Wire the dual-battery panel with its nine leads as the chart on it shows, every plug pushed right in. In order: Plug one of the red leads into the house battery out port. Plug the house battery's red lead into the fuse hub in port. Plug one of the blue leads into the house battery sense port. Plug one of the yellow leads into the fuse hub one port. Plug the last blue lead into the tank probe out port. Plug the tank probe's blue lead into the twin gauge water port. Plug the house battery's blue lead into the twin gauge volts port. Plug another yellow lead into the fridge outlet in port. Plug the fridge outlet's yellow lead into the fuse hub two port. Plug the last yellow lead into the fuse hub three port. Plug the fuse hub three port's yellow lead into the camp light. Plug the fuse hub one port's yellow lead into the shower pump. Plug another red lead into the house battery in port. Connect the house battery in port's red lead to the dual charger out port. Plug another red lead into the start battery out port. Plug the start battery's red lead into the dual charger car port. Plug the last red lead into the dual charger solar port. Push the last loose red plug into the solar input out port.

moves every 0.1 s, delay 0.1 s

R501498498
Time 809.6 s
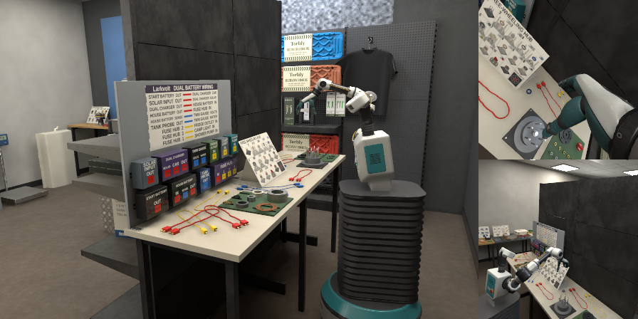C513 R616557855500600500402500521096t515488623i521606624m504606625r487607622l472604602e708535818

Rm500498500
Ri498500500m500481499r500489501l500498501
Ri496500500m500456485r500458494l502476507
Ri495500500m502445462r502437467l506446496
Rm502459456r503449447l507439468
Ri498500500m502482469r502477457l505461455
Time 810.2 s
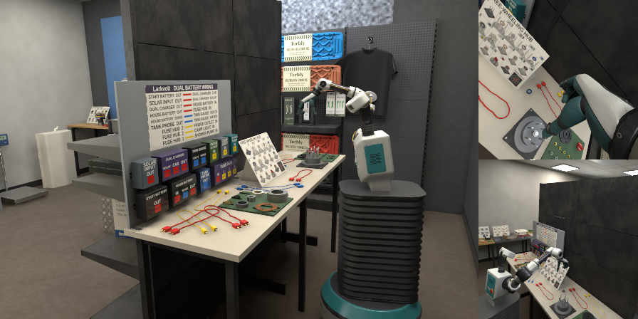C513 R616557855500600499402500521076t515488623i517605624m505553599r488550603l476563606e708535818

Rl501489465
Rm500499494r500500496l500500486
Rt500501500i500499500m500500495r500501495l500501493
R498499503501502501500t500512501i500489501
R494499509502505502500t500514501i500488501
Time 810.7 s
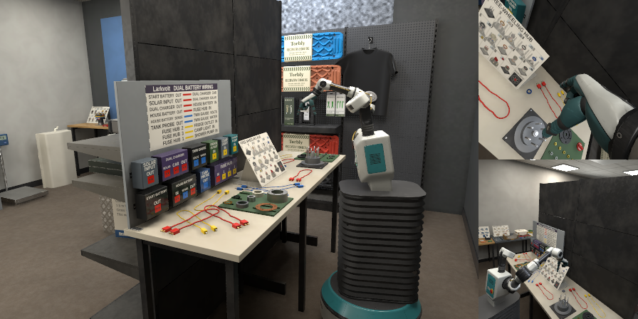C513 R616557855500600500402500521070t515489623i516604624m506543575r490540568l478538561e708535818

R488500518503510503500t500515501i500485501r500500499
R481500527504514504500t500513500i500486500
R474500537506518507500t500513500i500487500
R468500545507520510500t500513500i500488500
R465500549509520513500t500504500i500497500
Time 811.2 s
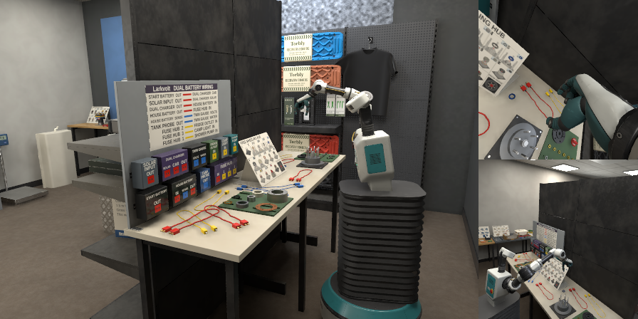C513 R607558868493600506409491540035t515512624i516581625m506543574r490540566l478539559e703535820

R463500550510518515500t501512499i501488499m500500498r500500498l501501499
R462500548510515517500t500502500i500497500m500500501r501500500l501500500
R460500547509511520500t499503500i499498500m500500501r500500501
R463500541508506521500t500506499i500494499m500500501r499500500
R467500535506502521500t499500500i500501500r499500500
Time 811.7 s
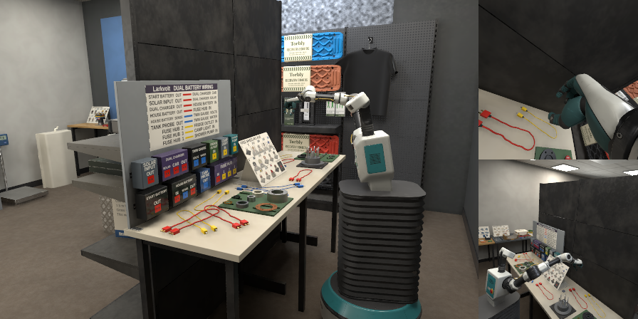C513 R587559892471593524428462559023t515520624i515573625m506543574r490540566l479539559e690539826

R475500525505500519500t500499500i500502500
R483500516503498515500i499504501
R491499508502498509500
hold
hold
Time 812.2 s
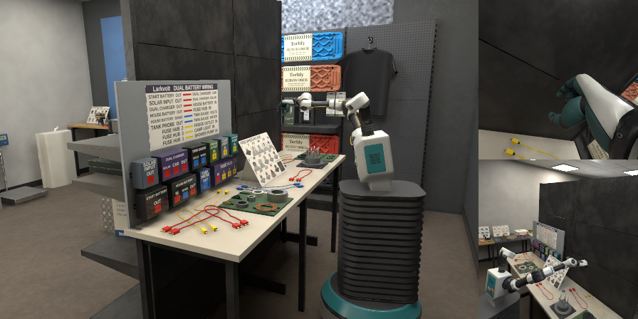C513 R577559902450582527438444556023t515520624i515574626m506543574r490540566l479539559e685546833

hold
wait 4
R502497496
hold
R502497497
hold
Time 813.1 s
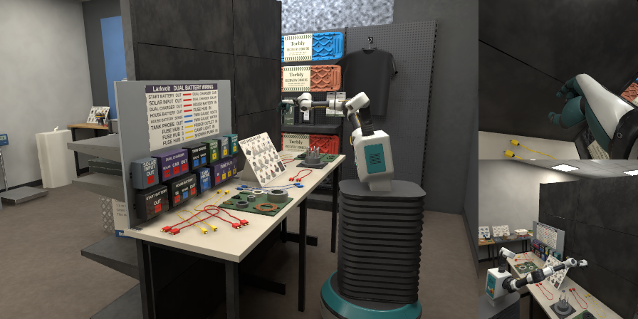C513 R577559902450582528439444556024t515520624i515574626m506543574r490540566l479539559e685546833

hold
hold
R500498498501500501500
R496498497501498502500
R490498495502496504500
R483498493503494507500
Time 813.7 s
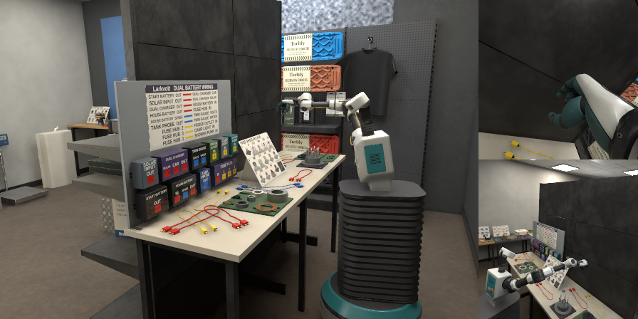C513 R576559902449581528439443555024t515520624i515574626m506543574r490540566l479539559e685547833

R476500489504491509500
R472503484504487509500
R470506478503484509500
R471510472502481508500
R474515467500480507500
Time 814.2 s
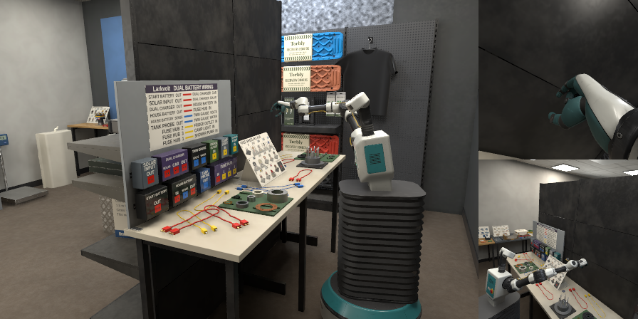C513 R564559896435573522439433541024t515520624i515574626m506543574r490540566l479539559e680549835

R478519464498479505500
R484521465497480502500
R489522468497482500500
R494517474497486500500
R497510482498491500500
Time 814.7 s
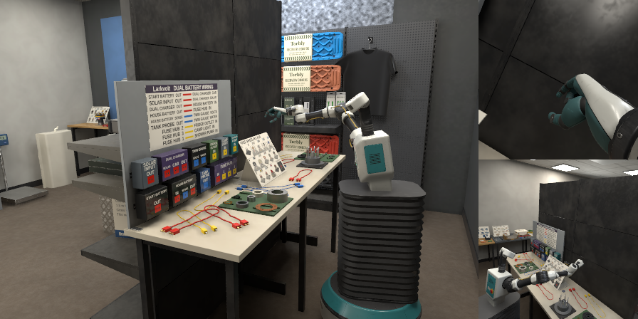C513 R553569880427568498433429522024t515520624i515574626m506543574r490540566l479539559e675554837

hold
R501500496
hold
hold
hold
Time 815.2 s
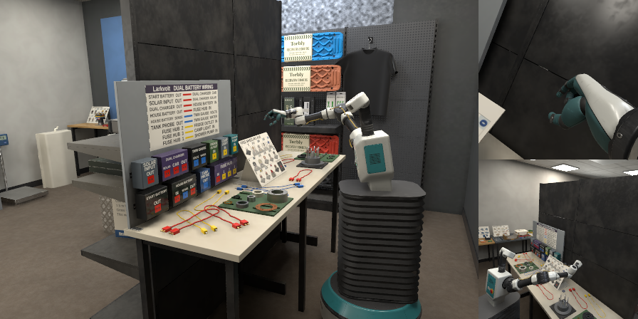C513 R552572875428568491431430517024t515520624i515574626m506543574r490540566l479539559e674555838

R500497493500496500500
R498495485501492499500
R496493474503487497500
R495492466504485494500
R494494463504488489500
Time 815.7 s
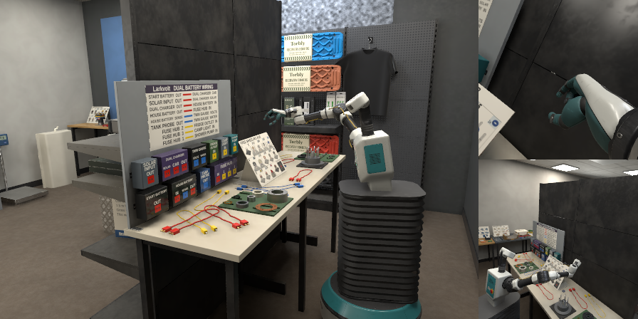C513 R551571869431570484428431507024t515520624i515574626m506543574r490540566l479539559e672555837

R493495466504494484500
R493495474504503483500
R494496483505509484500
R496497491505512488500
R498497496505512491500
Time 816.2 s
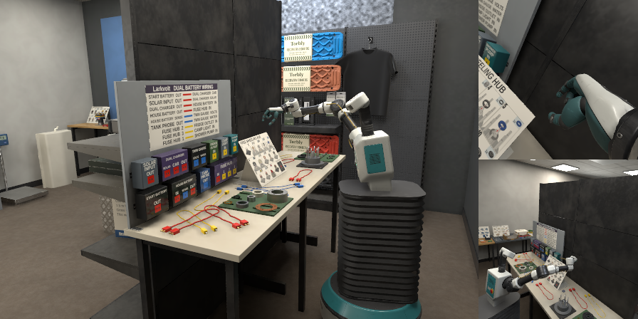C513 R549570857451586489413451503024t515520624i515574626m506543574r490540566l479539559e666548831

R499497499504510495500
R500497499502507498500
R501498499501504499500
hold
hold
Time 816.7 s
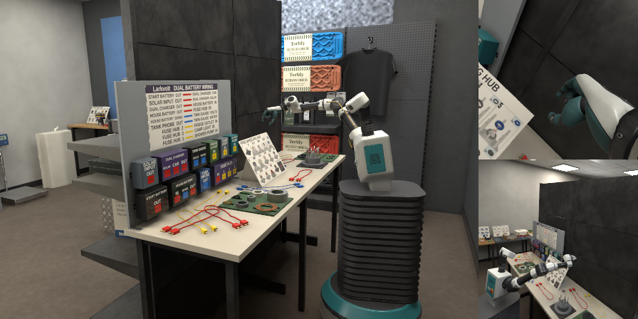C513 R548570857456590499411456512024t515520624i515574626m506543574r490540566l479539559e665544828

hold
R501497498
R502491497e500496500
R503483497e500488499
R503478498e500483499
R501485498e497486500
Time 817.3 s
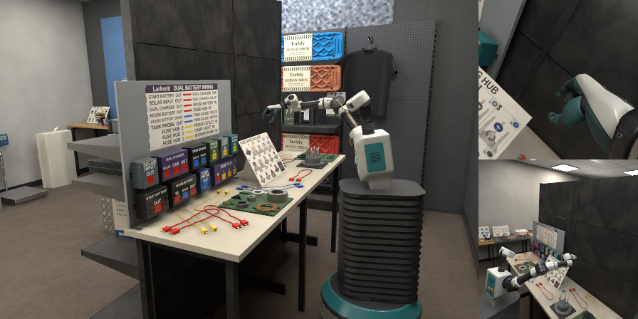C513 R548566857456590499411456512024t515520624i515574626m506543574r490540566l479539559e666542827

R499496499
hold
hold
hold
hold
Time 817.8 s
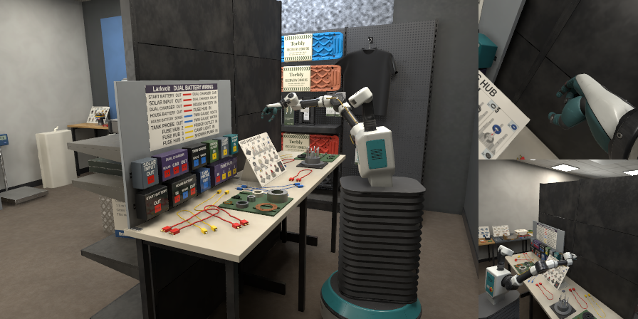C513 R548565857456590499411457512024t515520624i515574626m506543574r490540566l479539559e665538827

hold
B500502500
B501506501
B503512503
B505518504
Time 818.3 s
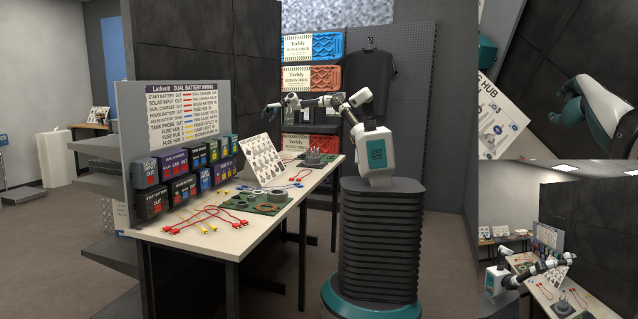C513 R548564856456590498411456512024t515520624i515574626m506543574r490540566l479539559e665538826

B506525505
B507531506
B508536508
B509541509
B510546510
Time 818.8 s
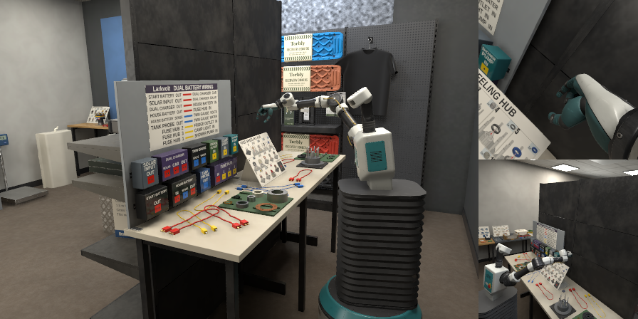C513 R537564837456590498411456510024t515520624i515574626m506543574r490540566l479539559e656538812

B512550511
B513555512
B514560513
B514563513
B514566514
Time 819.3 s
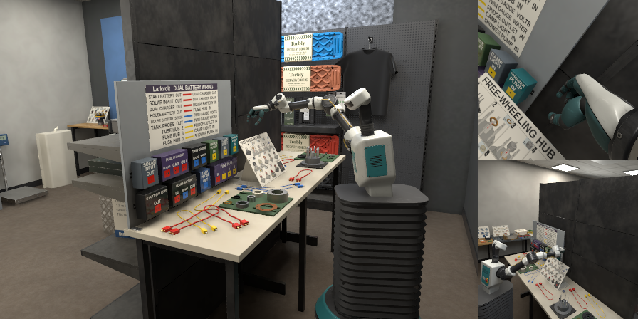C513 R520564804456590496410457506024t515520624i515574626m506543574r490540566l479539559e641538785

B515568515
B516571515
B516572515
B516574516
B516574516
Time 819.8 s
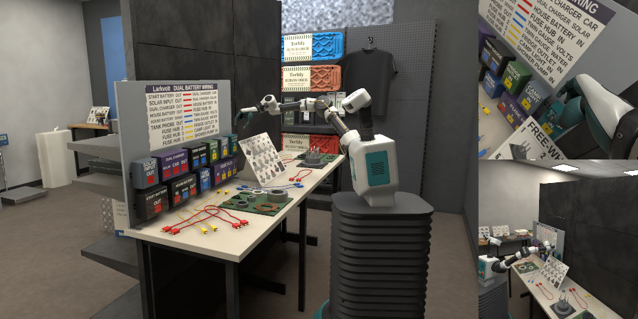C513 R501564760457590493410457501024t515520624i515574626m506543574r490540566l479539559e623538748

B517574516
B517574516
B516572515
B515570515
B515567514
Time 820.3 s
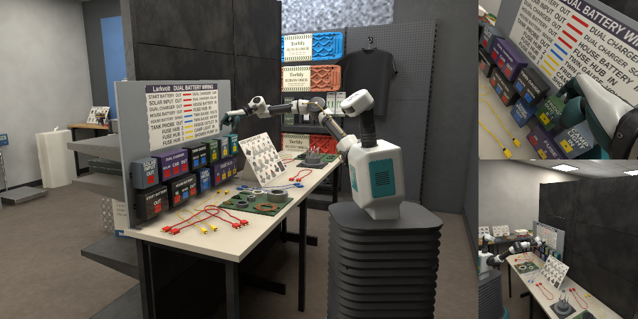C513 R483564711457590491410457496024t515520624i515574626m506543574r490540566l479539559e605538707

B515565514
B514562513
B513559512
B512555512
B511550511
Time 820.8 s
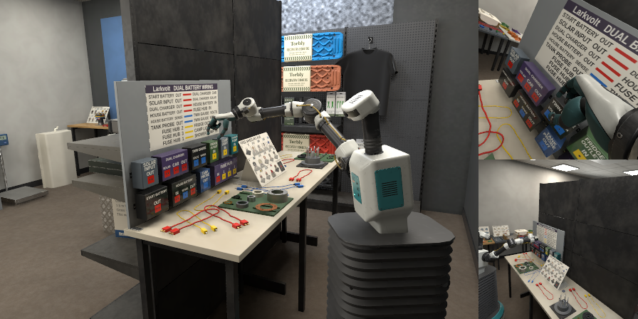C513 R470564670458590489410457491024t515520624i515574626m506543574r490540566l479539559e592538671

B510545510
B509540508
B508535507
B507529506
B505523505
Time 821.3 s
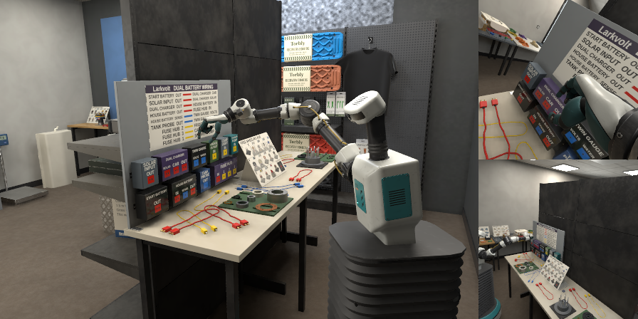C513 R463564643458590487411456489024t515520624i515574626m506543574r490540566l479539559e584538646

B504517504
B503511503
hold
hold
hold
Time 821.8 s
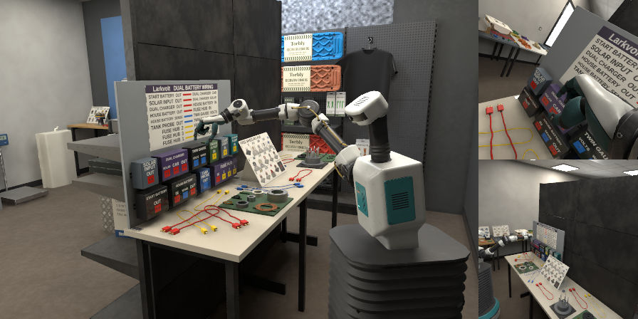C513 R460564634458590487411457488024t515520624i515574626m506543574r490540566l479539559e582538637

hold
hold
R503505495499498498500
R506514494498496495500
R510527491496493492500
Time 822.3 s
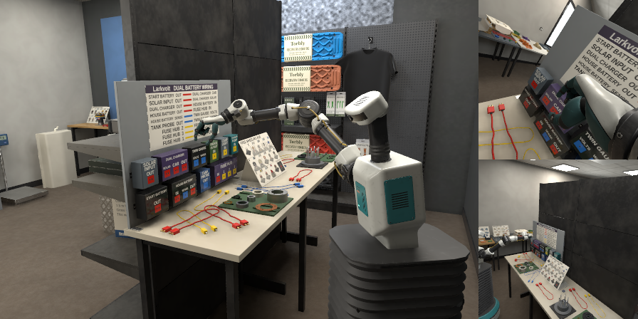C513 R461566634460590485410458487024t515520624i515574626m506543574r490540566l479539559e581538637

R513536488495490489500
R518547484493487486500
R522553481492485484500
R525556480491485484500
R528557480490485484500
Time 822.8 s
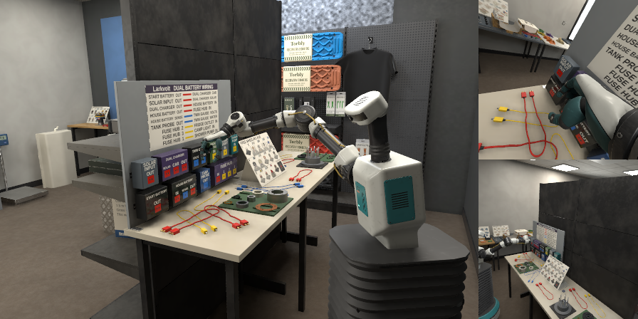C513 R469587627484594471407475472024t515520624i515574626m506543574r490540566l479539559e579543640

R530556481490485484500
R531554481490486484500
R534554481489487485500
R534552483489488486500
R533546485489489487500
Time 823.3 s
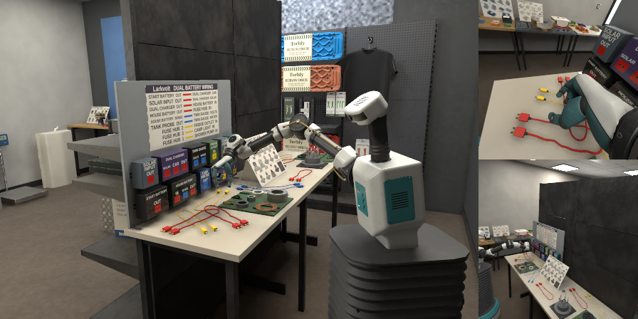C513 R485615618517588455412493453024t515520624i515574626m506543574r490540566l479539559e574553644

R530539487491491489500
R523529490493494492500
R517519493495496494500
R510509496
hold
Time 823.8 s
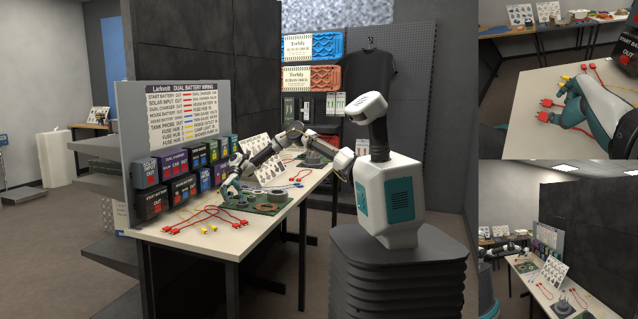C513 R497631613535577447417499444024t515520624i515574626m506543574r490540566l479539559e571561646

hold
hold
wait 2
R509507494500500499500
R518517489
R523523485499500498500
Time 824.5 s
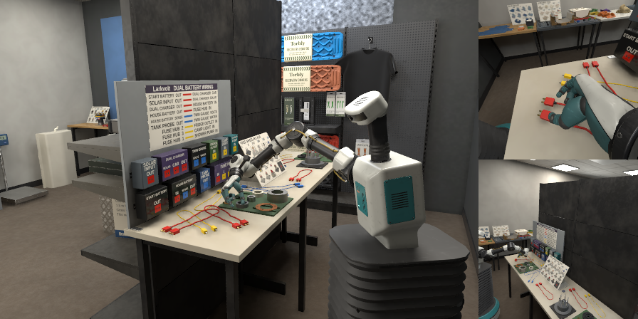C513 R500633612536577447417500444024t515520624i515574626m506543574r490540566l479539559e571561646

R522522486
R515520491
R507518496
R502515499
R501511499
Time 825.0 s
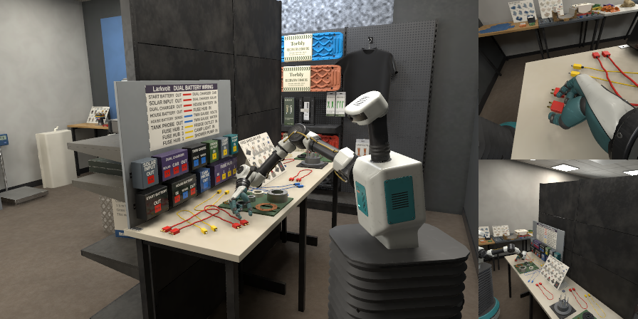C513 R507644608537576446417501444024t515520624i515574626m506543574r490540566l479539559e574565650

R501507499
R501504499
hold
hold
hold
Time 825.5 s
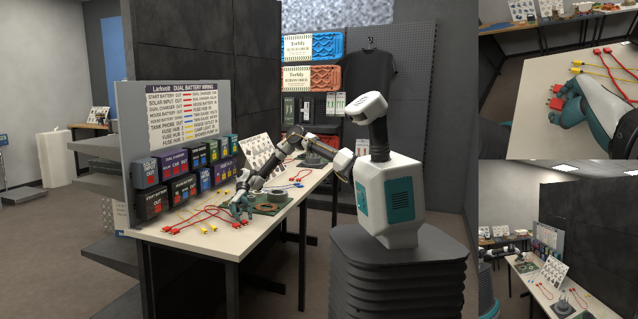C513 R507648608537576447417501444024t515520624i515574626m506543574r490540566l479539559e572566649

Rt500505500i500494500
R501498499501501501500
Rt500505500i500494499
Rt500504500i500493499
Rt500503500i500494500
Rt500503500i500496500
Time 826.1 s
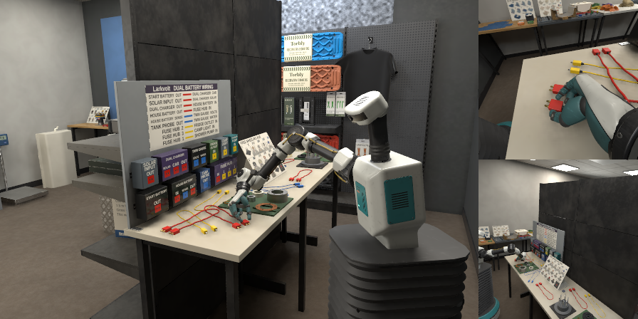C513 R506648608536576447417501444013t515526624i515566625m506543574r490540566l479539559e573566650

Rt500504500i500496500
Ri500495500
Rt500501500i499500500
Rt500506498i501493498m500500499r500500499
Rm500500497r500500497l500501498
R502497500t500507499i501492498
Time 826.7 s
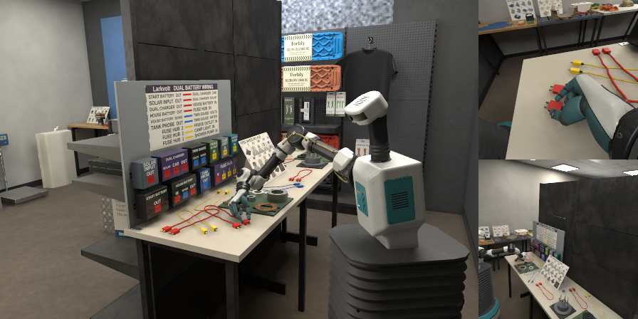C513 R506648608536576447417501444008t515529624i515563625m506543574r490540566l479539559e573566650

R502494500t500506499i501494498m500500497r500500497l500500498
R501490499t500506499i501494498m500500497r500501498l500500498
R501485499t500507498i501493498m500500497r500500497l501501498
R501482499t501508498i501493498m500500497l501501498
R502481499t501509497i501492497m500500497r500501497l501501498
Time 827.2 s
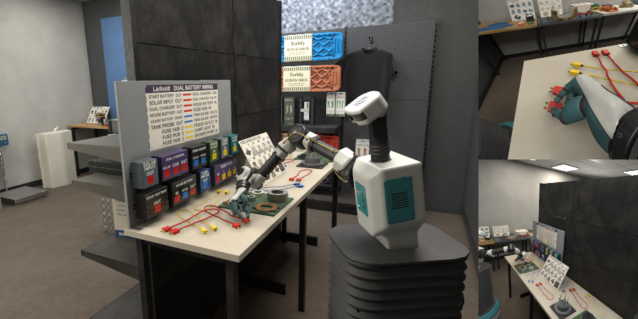C513 R506645608536576447417501444002t515533624i516558624m506544569r490541562l478540556e574565650

R501482499t501511497i501491497m500500497r500501497l500500498
R501488499m500500497l500500498
R501494499i502490496r500501498l500501498
Rm500501498r500501498l500501498
Rm500501498
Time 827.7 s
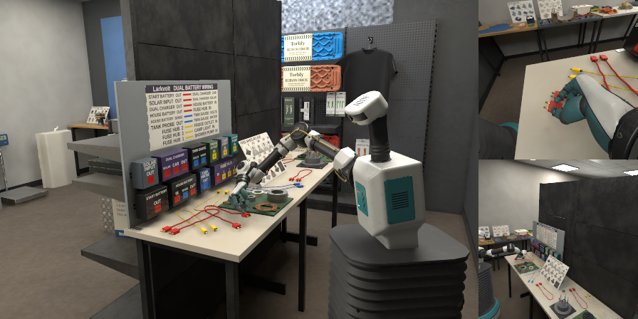C513 R506639608536577447417501444002t515534624i516558625m506544565r490541558l478541553e577563651

hold
R501501499r500501499
R501507499
R501512499
R501514499
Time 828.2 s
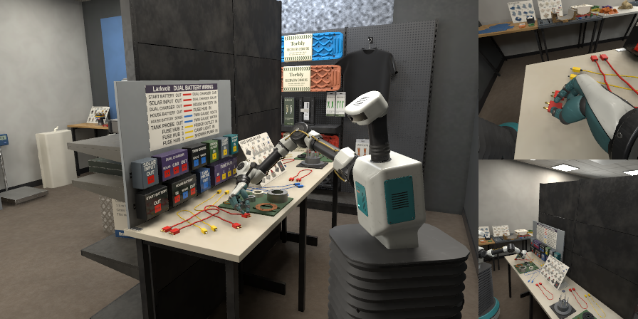C513 R507640608536576447417501444003t515533624i517557624m506545563r490543556l478542551e576564651

R501512499
R501509499500500501500
R502506499
R502505499
hold
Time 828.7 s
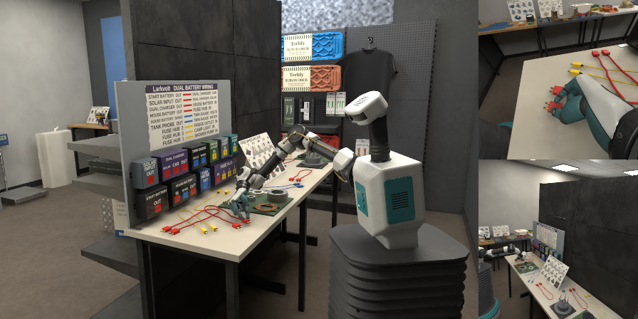C513 R506646608536577447417500444003t515533624i517557624m506545563r490543556l478542551e574566650

hold
R501499499t501513496i501489496
Rt501511496i501490496
Rt501513496i501489496
Rt501514495i502488495
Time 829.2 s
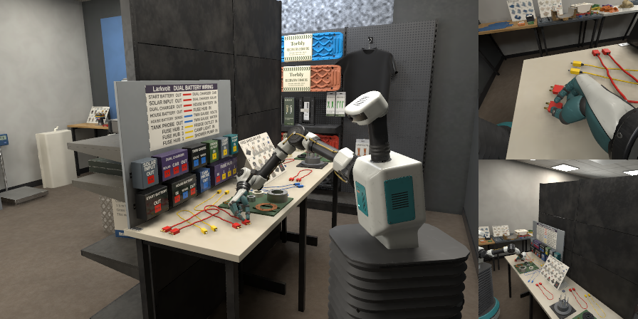C513 R506647608536577447417500444003t515533624i516558624m506545563r490543556l478542551e573566650

Rt501507497i501494497m500500502r500499502l500500501
Rt500496500i500506500m500500504r500499504l501498505
Rt500487501i499515501m500498508r500499506
Rt499485501i499516501m500499509r500499504l501498506
Rt499486501i499511501
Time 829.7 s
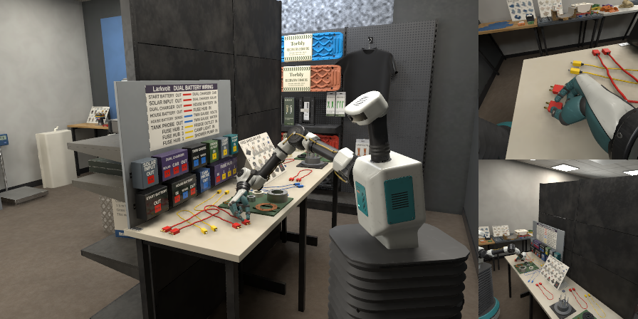C513 R506647608536577447417500444008t516530624i516563624m506544567r490541560l479540555e573566650

Rt500494500m500500502r500500502
Rt500499500m500500501r500500502l500500502
Rt500502500m500500501r500500502
Ri500499500r500500502
hold
Rr500499501
Rr500499501
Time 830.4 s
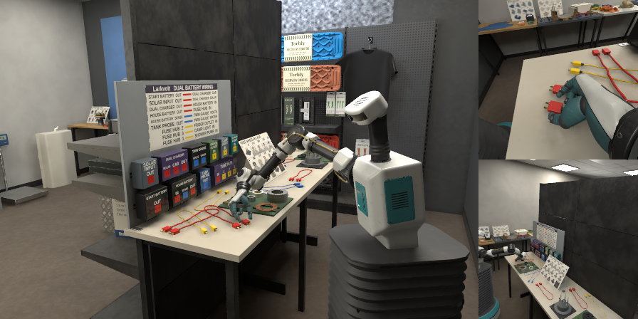C513 R506647608536577447417500444024t515520624i515574625m506543574r490540566l479539560e573566650

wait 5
R500501500500498500500
R498503500501496500500
R498504500
R500504499
R502503499
R502502499
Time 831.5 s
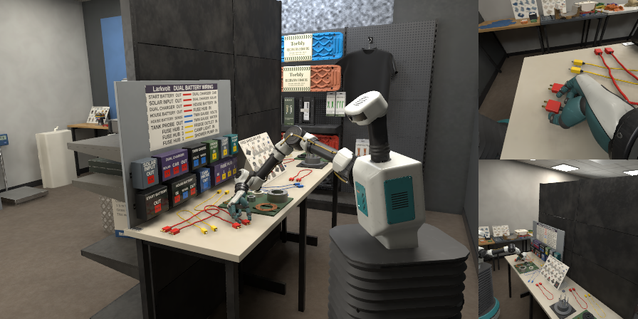C513 R506649608538577449419501441024t515520624i515574625m506543574r490540566l479539560e570567648

hold
R501500499
hold
hold
Ri500501500
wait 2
R502499500t499505500i499495500
R502498500
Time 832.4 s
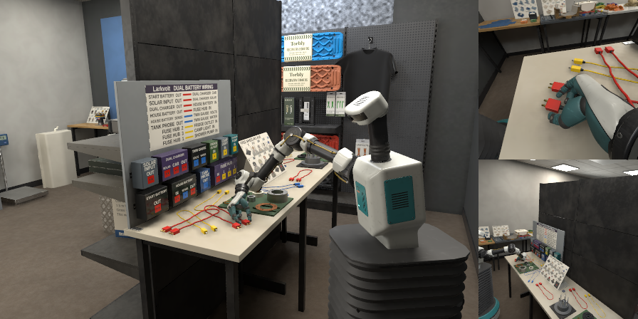C513 R506650608538577448419501441023t516520624i515573625m506543574r490540566l479539560e570567648

R502498500i500495500
Rt500505500i500494500
Rt500505500i500494500
Ri500494500
Rt500505500i501494500
